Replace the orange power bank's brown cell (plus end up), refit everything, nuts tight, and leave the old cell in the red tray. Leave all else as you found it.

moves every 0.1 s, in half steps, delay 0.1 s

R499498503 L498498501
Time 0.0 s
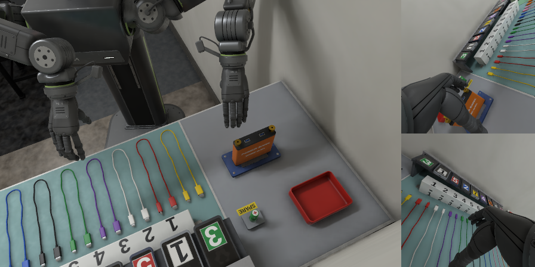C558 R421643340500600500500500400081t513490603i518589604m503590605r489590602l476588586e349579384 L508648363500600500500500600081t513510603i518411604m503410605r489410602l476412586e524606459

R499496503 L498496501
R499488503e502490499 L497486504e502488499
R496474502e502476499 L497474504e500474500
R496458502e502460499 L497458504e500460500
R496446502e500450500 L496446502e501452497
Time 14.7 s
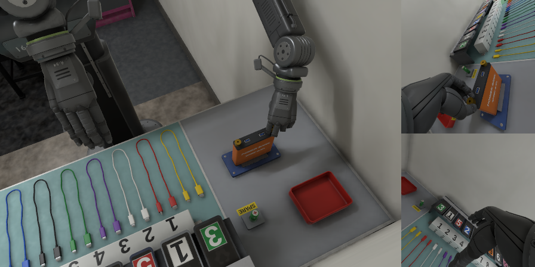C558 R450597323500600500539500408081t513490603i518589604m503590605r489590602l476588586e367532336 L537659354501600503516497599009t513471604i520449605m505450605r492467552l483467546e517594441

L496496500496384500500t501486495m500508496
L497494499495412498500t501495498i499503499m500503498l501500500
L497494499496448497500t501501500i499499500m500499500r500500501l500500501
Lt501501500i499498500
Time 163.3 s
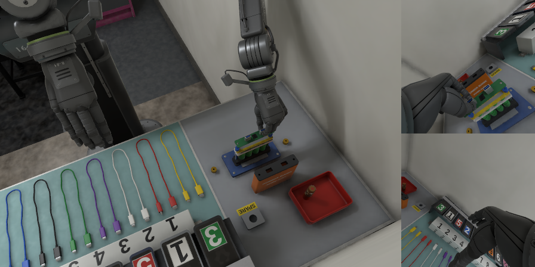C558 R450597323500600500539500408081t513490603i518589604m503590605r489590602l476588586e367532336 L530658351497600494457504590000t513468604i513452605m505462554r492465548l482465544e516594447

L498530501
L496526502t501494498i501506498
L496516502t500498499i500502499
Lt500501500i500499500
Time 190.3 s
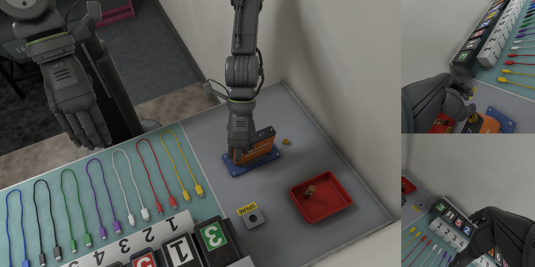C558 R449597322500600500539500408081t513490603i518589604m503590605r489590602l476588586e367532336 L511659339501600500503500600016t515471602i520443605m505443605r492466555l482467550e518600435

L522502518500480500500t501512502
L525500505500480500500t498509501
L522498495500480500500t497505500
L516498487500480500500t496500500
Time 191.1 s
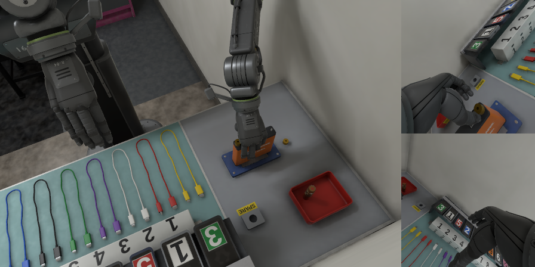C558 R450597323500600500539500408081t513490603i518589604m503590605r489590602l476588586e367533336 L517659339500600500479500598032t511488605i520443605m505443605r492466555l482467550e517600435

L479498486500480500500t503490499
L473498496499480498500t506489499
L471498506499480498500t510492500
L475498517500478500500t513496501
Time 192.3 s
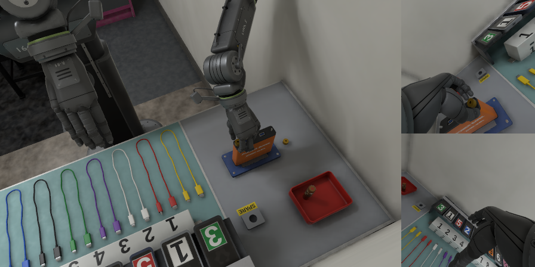C558 R450597323500600500539500408081t513490603i518589604m503590605r489590602l476588586e367533336 L514659343500600500452500588026t514481605i520443605m505443605r492466555l482467550e517600437

hold
L496498502
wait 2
L500498496
L505498488
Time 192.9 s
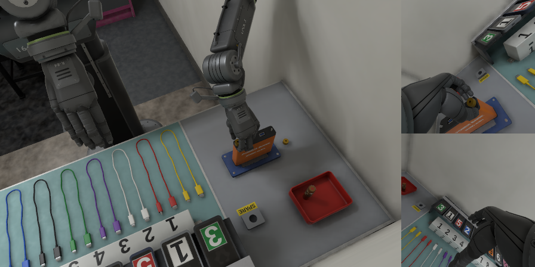C558 R450597323500600500539500408081t513490603i518589604m503590605r489590602l476588586e367533336 L514659344500600500452500588024t513479605i520443605m505443605r492466555l482467550e517600437

L511498490
L517498494
L520498494
L520498490
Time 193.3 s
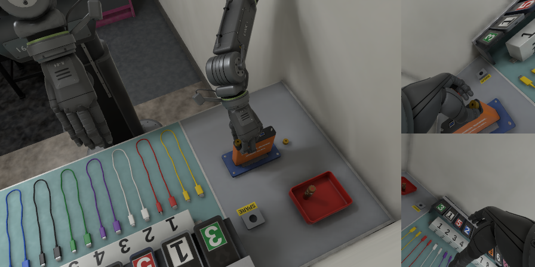C558 R450597323500600500539500408081t513490603i518589604m503590605r489590602l476588586e367533336 L516659342500600501452500588027t514482605i520443605m505443605r492466555l482467550e517601436

L514498484t498495499
L509498478
L499498476t500492498e501504475
L488498477t502491498
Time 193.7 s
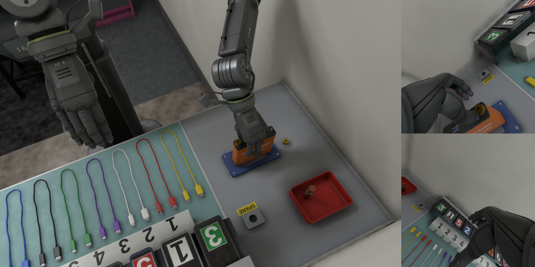C558 R450597323500600500539500408081t513490603i518589604m503590605r489590602l476588586e367533336 L519659340500600501452500588028t509483605i520443605m505443605r492466555l482467550e517601434

L478498484t504492499
L473498491t506494500
L470498502t507498500
L472498512t506503501
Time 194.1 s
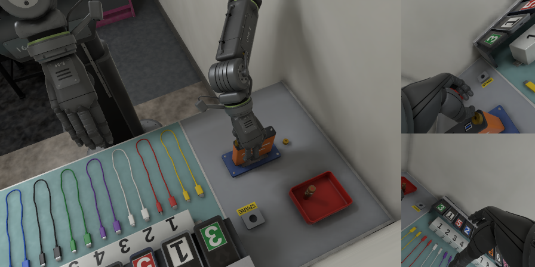C558 R450597323500600500539500408081t513490603i518589604m503590605r489590602l476588586e367532336 L516659337500600500452500588017t510472603i520443605m505443605r492466555l482467550e517602432

L480500519t504506501
L489500523t502506501
L499500525t500507502
L507498523t498506502
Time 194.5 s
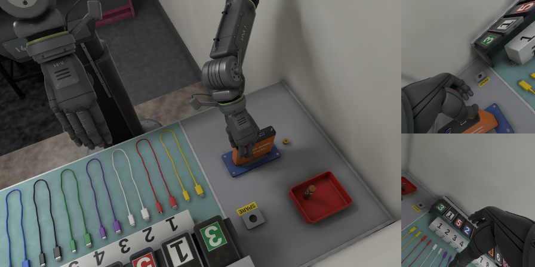C558 R450597323500600500539500408081t513490603i518589604m503590605r489590602l476588586e367532336 L514659340500600500452500588020t517475603i520443605m505443605r492466555l482467550e517602433

L514498518t496506501
L519498511t494505501
L522498500t493503500
L520498490t494500500
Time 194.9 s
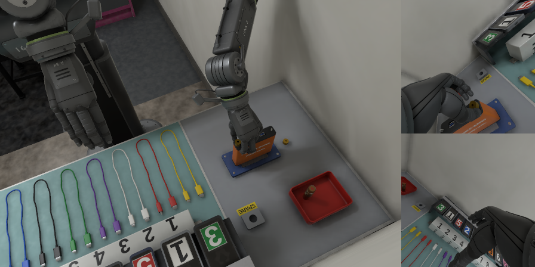C558 R450597323500600500539500408081t513490603i518589604m503590605r489590602l476588586e367532336 L516659342500600500452500588028t515483605i520443605m505443605r492466555l482467550e517600436

L513498482t496497499
L504498478
L495498478t500495499
L487498480t502496499
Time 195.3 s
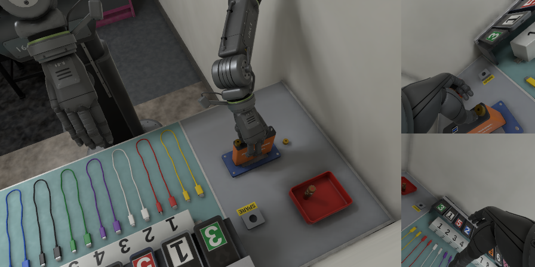C558 R450597323500600500539500408081t513490603i518589604m503590605r489590602l476588586e367532336 L519659339500600501452500588027t508482605i520443605m505443605r492466555l482467550e517601434

L481498485t505495500
L476498492t507496500
L470498499t509497501
L469498509t510500501
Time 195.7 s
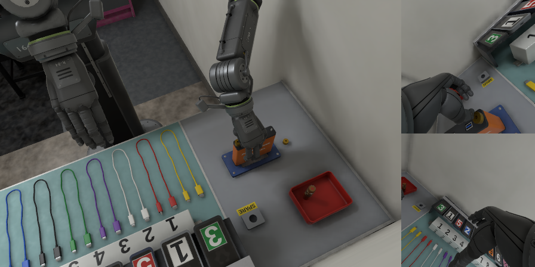C558 R450597323500600500539500408081t513490603i518589604m503590605r489590602l476588586e367532336 L517659337500600500452500588019t506475603i520443605m505443605r492466555l482467550e517602432

L476500519t510505502
L485500528t507508502
L498500528t503508501
L507500523t499504500
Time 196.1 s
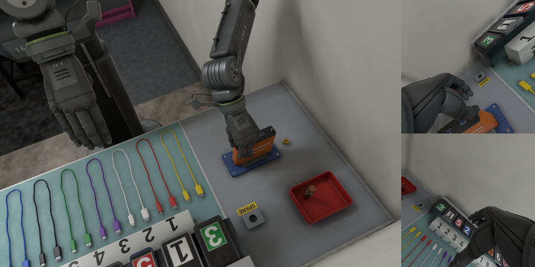C558 R450597323500600500539500408081t513490603i518589604m503590605r489590602l476588586e367532336 L513659340501600500452500588022t517477605i520443605m505443605r492466555l482467550e517602433

L514500515t496501500
L517498507t494499500
L520498499t494498500
L519498493
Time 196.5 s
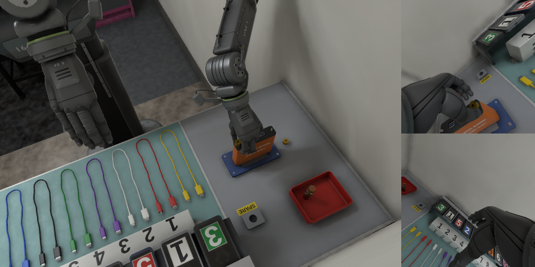C558 R450597323500600500539500408081t513490603i518589604m503590605r489590602l476588586e367532336 L516659342500600500452500588028t516483605i520443605m505443605r492466555l482467550e517600436

L517498485t495494499
L509498478t497493499
L499498476t499492498
L486498478t501494499
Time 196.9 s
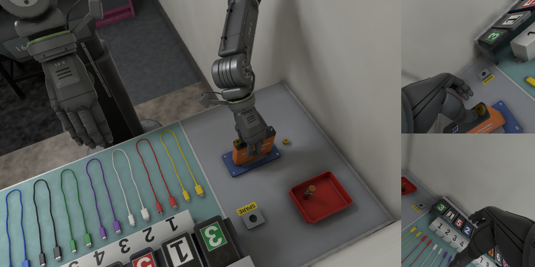C558 R450597323500600500539500408081t513490603i518589604m503590605r489590602l476588586e367532336 L519659340500600501452500588025t509480605i520443605m505443605r492466555l482467550e517601434

L479496486t503495499
L474498493t505498500
L471498501t506501501
L474498511t507504501
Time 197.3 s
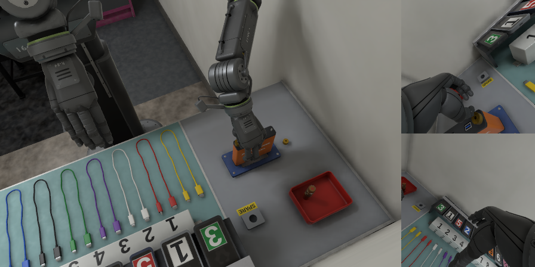C558 R450597323500600500539500408081t513490603i518589604m503590605r489590602l476588586e367532336 L517659337500600501452500588016t508472602i520443605m505443605r492466555l482467550e517602432

L478500518t507508502
L488500524t504509502
L498500526t501510502
L508498525t499508501
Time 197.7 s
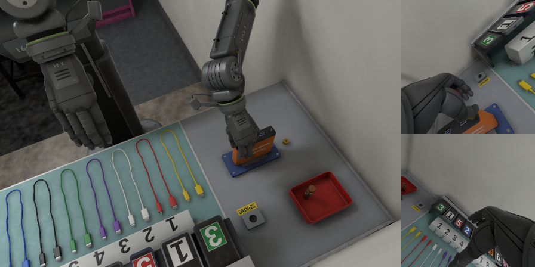C558 R450597323500600500539500408081t513490603i518589604m503590605r489590602l476588586e367532336 L513659339500600500452500588021t517476604i520443605m505443605r492466555l482467550e517602433

L515498517t497505501
L518498509
L520498499t497499500
L518498491t497497500
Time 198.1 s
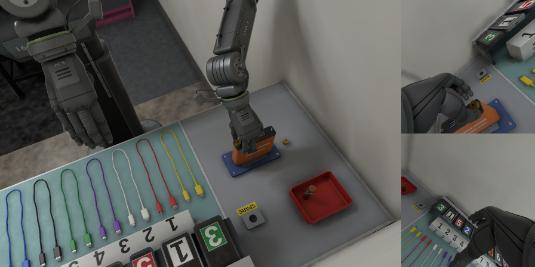C558 R450597323500600500539500408081t513490603i518589604m503590605r489590602l476588586e367532336 L516659342500600500452500588029t515484605i520443605m505443605r492466555l482467550e517601436

L514498484t498496499
L507496478t498494499
L497498477t500493499
L486498478t502493499
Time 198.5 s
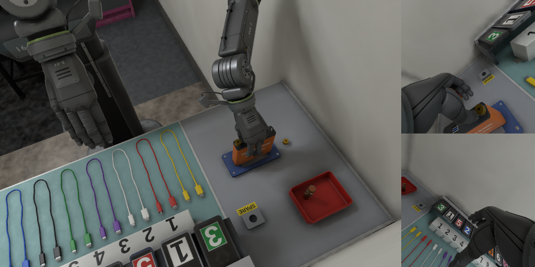C558 R450597323500600500539500408081t513490603i518589604m503590605r489590602l476588586e367532336 L519659340500600501452500588027t509483605i520443605m505443605r492466555l482467550e517601434

L478498484
L473498491t506496500
L469498500t508498500
L471500510t509502501
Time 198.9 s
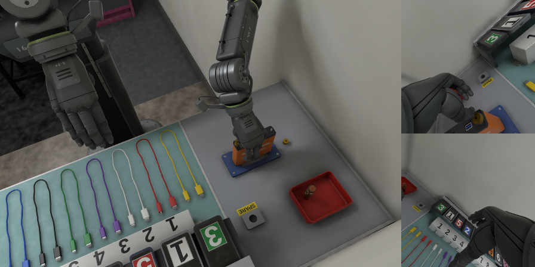C558 R450597323500600500539500408081t513490603i518589604m503590605r489590602l476588586e367532336 L517659337500600500452500588018t508473603i520443605m505443605r492466555l482467550e517603432

L476500519t507505501
L486500525t503506501
L498498526t500506501
L506498524t497503501
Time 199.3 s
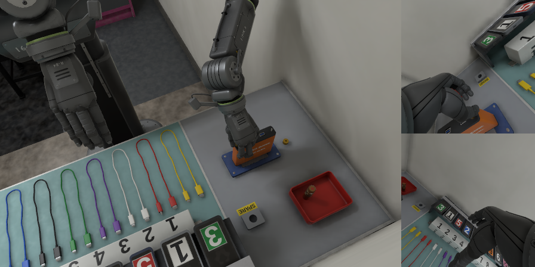C558 R450597323500600500539500408081t513490603i518589604m503590605r489590602l476588586e367532336 L513659340501600500452500588021t517477604i520443605m505443605r492466555l482467550e517602433

L505498522t496502501
L497498520t495500500
Lt495500500
Lt498500500
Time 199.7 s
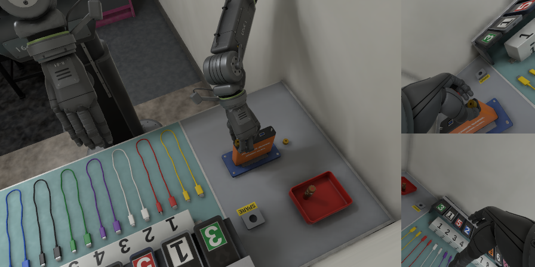C558 R450597323500600500539500408081t513490603i518589604m503590605r489590602l476588586e367532336 L514659343501600500452500588024t513479605i520443605m505443605r492466555l482467550e517601437

L496498505t500499500
Lt501499500
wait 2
L498498501500494500500t500496500i500503500m500503500
L498496501500490500500t500494500i500505500m500505500
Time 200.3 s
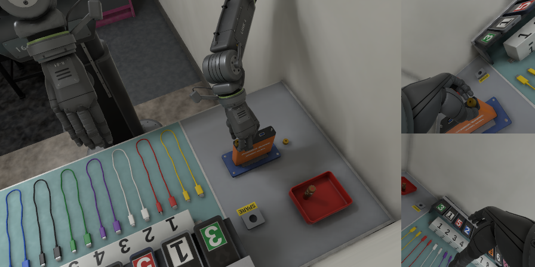C558 R450597323500600500539500408081t513490603i518589604m503590605r489590602l476588586e367532336 L514659344500600500452500588024t512479605i520443605m505443605r492466555l482467550e517600437

L497496499500490500500i500505500
L496498500t500494500i500506500m500505500
Lt500494500i500506500m500505500
L498500501t501499500i500506500m500505500
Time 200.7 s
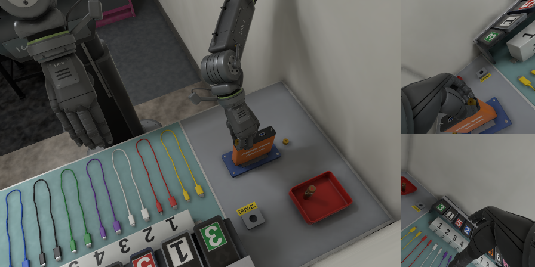C558 R450597323500600500539500408081t513490603i518589604m503590605r489590602l476588586e367532336 L514659344500600500448500585012t512473605i520449606m505448605r492466555l482467550e517601437

L498500501t501496499i500502500m500501500
Lt502489497i499504498m500503498r500500499l501500499
Lt502482494i499506497m500506497r500500497l501500498
Lt502479492i498509496m500508496
Ll500500498
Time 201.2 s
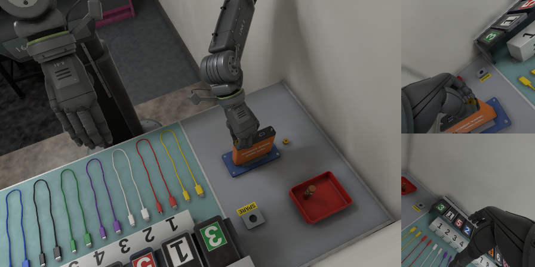C558 R450597323500600500539500408081t513490603i518589604m503590605r489590602l476588586e367532336 L514659344500600501448500585009t512472605i520451605m505450605r492466554l482467549e517601437

L498498501500506500500m500509496r500500498l500500498
L498500501500544500500i498510497r500500498
L496500502501588502500r500500498l500500498
L496500502500618500500
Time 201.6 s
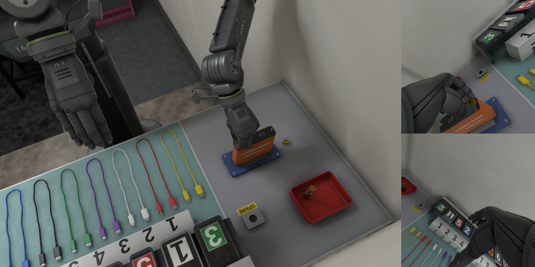C558 R450597323500600500539500408081t513490603i518589604m503590605r489590602l476588586e367532336 L514659344500600501453499588008t512471605i520451605m506450605r492466552l482467547e517600437

L498498501498628501500m499509496r500500498l500499498
L500498500498632501500
L497498499496634502500e503518449
L496496497495606503500i498511495r500499498l500499498
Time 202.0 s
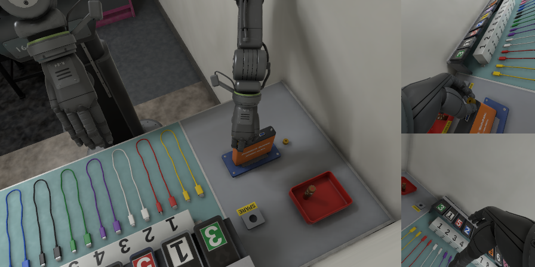C558 R450597323500600500539500408081t513490603i518589604m503590605r489590602l476588586e367532336 L514659344501600503520497598008t513470604i520450606m505450605r492467550l482466545e517599438

L495496498495564503500
hold
hold
Lt498481493i498511496m500507497r499499499
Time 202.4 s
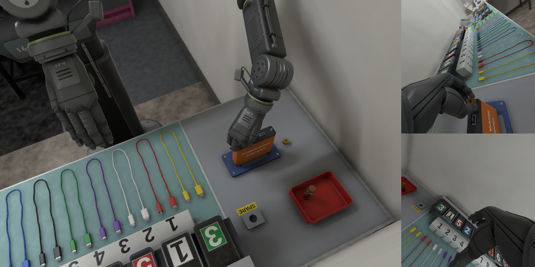C558 R450597323500600500539500408081t513490603i518589604m503590605r489590602l476588586e367533336 L514659344500600500561500579008t515471605i520450605m505451605r492466548l482465543e518601432

hold
Lt498488496i499506498m500504498r500499500
Lt500498500i500501500m500501500r501501501
L496496502t501500500i500499500m500499500
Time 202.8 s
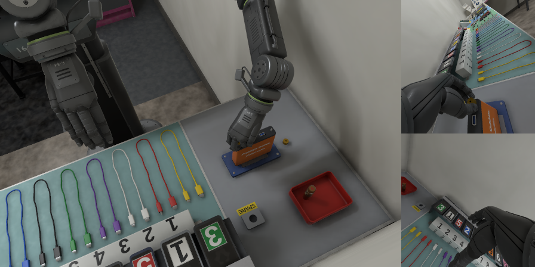C558 R450597323500600500539500408081t513490603i518589604m503590605r489590602l476588586e367532336 L514659344501600500562500579009t514472605i520450605m505451605r492465547l482465543e518601432

Lt500501500i500498500m500498500
L496496502500484500500t500501499i500498499m500498499
L496498502502442499500t500502500i500497500m500497500
L499498503502402499500t499506499i500494500m500493500r500500501l500501502
L496498502499378498500r499500503l500501503
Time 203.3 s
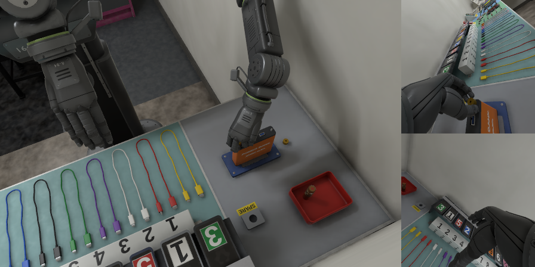C558 R450597323500600500539500408081t513490603i518589604m503590605r489590602l476588586e367532336 L514659344501600502547498588015t515475605i520447605m505448605r493466548l482465543e518600433

L494496501497372499500t498504499m500496500r499501503l501502503
L493496499496366500500t499501500r499500505l500501504
L496494497493372499500t499495500i500503500m500503500r500500505l500501505
L500494496492406497500i500505500m500505500
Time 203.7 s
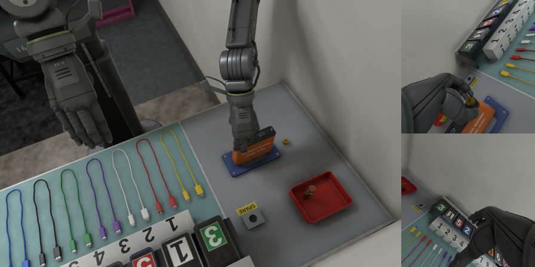C558 R450597323500600500539500408081t513490603i518589604m503590605r489590602l476588586e367533336 L513660344500600503477497597024t513479604i520443605m505443605r492467552l482467547e517598439

Lt499495500
L500498500t500496500i500505500m500505500
Lt500496500i500505500m500505500
L498500501500498500500t500501500i500505500m500505500
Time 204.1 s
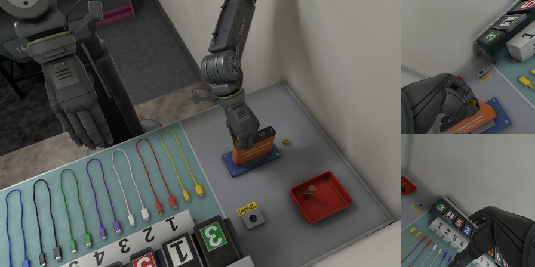C558 R450597323500600500539500408081t513490603i518589604m503590605r489590602l476588586e367533336 L514659344500600500448500586013t513474605i520448605m505448605r492466555l482467550e517600437

Li500501500m500505500
Lt500494499i499503499m500502499
Lt501487496i498506497m500504497r500500498l501500498
Lt502480493i498509496m500507495
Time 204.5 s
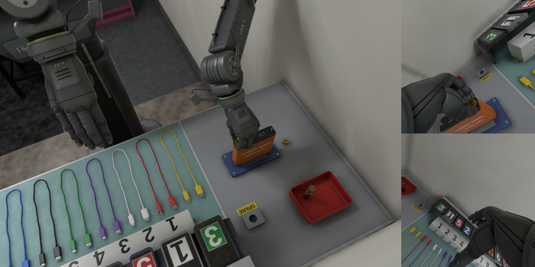C558 R450597323500600500539500408081t513490603i518589604m503590605r489590602l476588586e367532336 L514659343500600500448500585011t512474605i520450606m505451605r492466555l482467550e517600436

L496498502500510500500t502487496i499506498m500505497r500500497
L496498502502550499500l501500498
L496498502503592501500r500500498
L496498502501620502500t501488496i499507498r500500498l500500498
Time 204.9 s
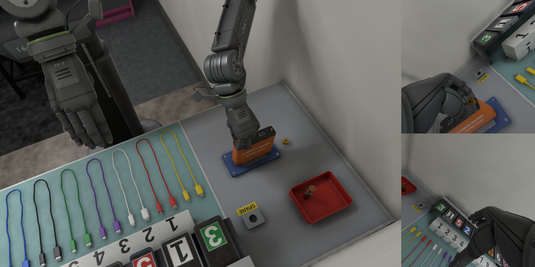C558 R450597323500600500539500408081t513490603i518589604m503590605r489590602l476588586e367533336 L514659344500600501461499592009t513472604i520450605m505451604r492466552l483467548e517599437

L498498501498628501500t500487495i498509497m499507497r500500498l500500498
L498498501496632502500t499486495i498510496m500508497r500500498l500500498
L496496500496632502500t497486495i498511496r500500498l500500498
L495494498495602503500t496487495m500506498r500500498e501518450
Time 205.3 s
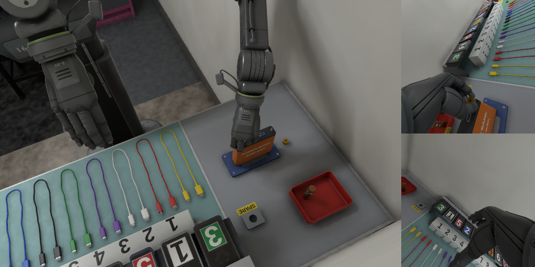C558 R450597323500600500539500408081t513490603i518589604m503590605r489590602l476588586e367532336 L514660344501600503531497595007t516470604i520449606m505452604r492467550l483467545e518598437

L493494499495560503500t495487495l500499498
hold
Lt494485494m500504498r499499499
L494496501
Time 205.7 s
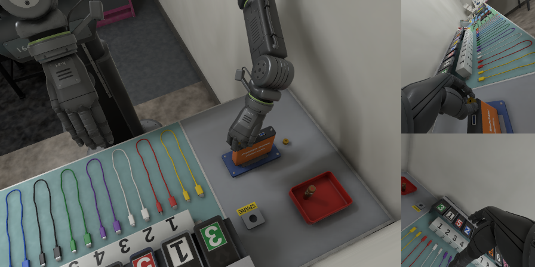C558 R450597323500600500539500408081t513490603i518589604m503590605r489590602l476588586e367532336 L514659344500600500562500579007t516471604i521450605m504453604r492467548l482466543e518600432

hold
Lt496492497i499506498m500502499
Lt500499500i500501500m500501500r501500500
L496494500t500501500i500499500m500499500
Lt500501500i500498500m500498500
L496496502500480500500t499501500i500497500m500497500
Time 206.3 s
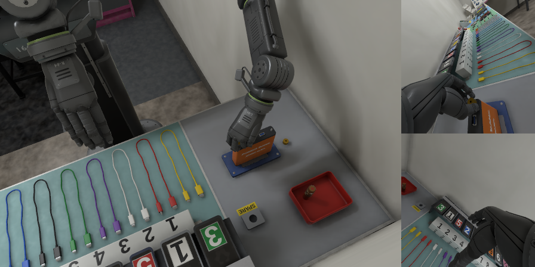C558 R450597323500600500539500408081t513490603i518589604m503590605r489590602l476588586e367532336 L514659343500600500562500578010t517473604i521449606m504453605r492466548l482466543e518600432

L497498504502438499500t499502500i500497500m500497500
L497500504502398499500t498506500i500494500m500491500r499500502l500500501
L495498503499378498500t497506500i499495500m501492500r499501505l500501504
L494496501497370499500t497503500
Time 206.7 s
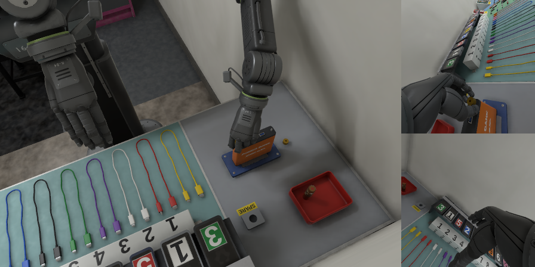C558 R450597323500600500539500408081t513490603i518589604m503590605r489590602l476588586e367532336 L514660344501600503530497595019t516477604i521445606m504446605r492466549l482466544e518598436

L493494499496366500500r500500503
L498494496493374499500t498494500i500505500m501503501r500499504l500500504
L500494496492410497500t499494500i500506500
Li499507500m500504500
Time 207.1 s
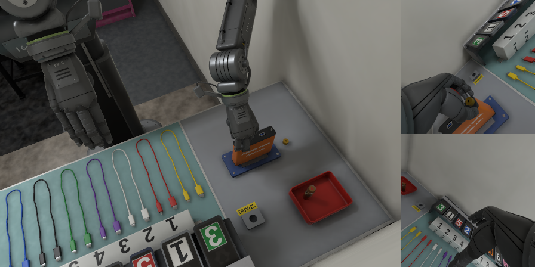C558 R450597323500600500539500408081t513490603i518589604m503590605r489590602l476588586e367532336 L513659344500600502460498592020t513477605i521444606m505443605r492466554l482467549e517598438

Lt500495500i499507500m500506500r500500501
Lt500496500i500506500m500506500
Lt500501500i500502500m500505500
Li500501499m500504500
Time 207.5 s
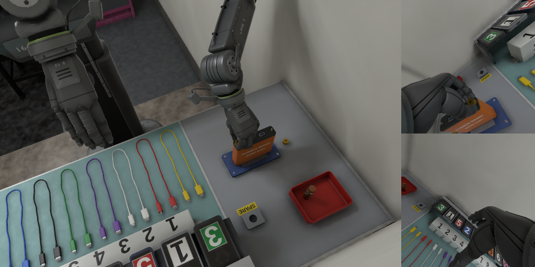C558 R450597323500600500539500408081t513490603i518589604m503590605r489590602l476588586e367532336 L514659344500600500448500585011t513473605i520450606m505449606r492466556l482467550e517599437

Lt500493498i499506498m500503498r500500499
Lt501485496i498510497m500506497r500500497l500500498
Ll501500498
L496498502500514500500t501486496m500506497
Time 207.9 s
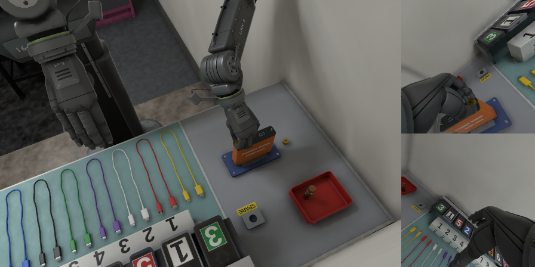C558 R450597323500600500539500408081t513490603i518589604m503590605r489590602l476588586e367532336 L514659344500600500448500585009t513472605i520451606m505451605r492466554l482467549e517599437

L496500502503554501500r500500498l501500498
L496500502503596501500r500500498
L496500502501620502500r500500498l500500498
L498498501498628501500t500486495i498511496m499507497r500500498l500500498
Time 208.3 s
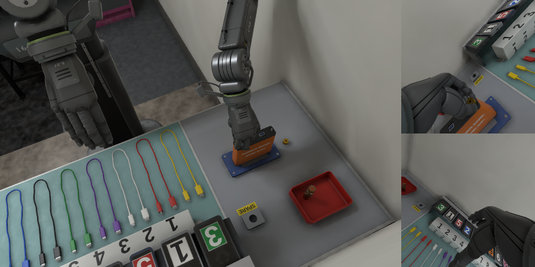C558 R450597323500600500539500408081t513490603i518589604m503590605r489590602l476588586e367532336 L514659344500600503478497598008t515471605i520450606m505451605r492466552l483467547e517598438

L498498501496632502500t498484494i498513495m499508497r500500498
L497496499496632500500t496484494i497514495r500500498l500500498
L496496497495598503500t494486494m500508496r500500498
L496496497495556503500t492487495r500499498l500499498e501508470
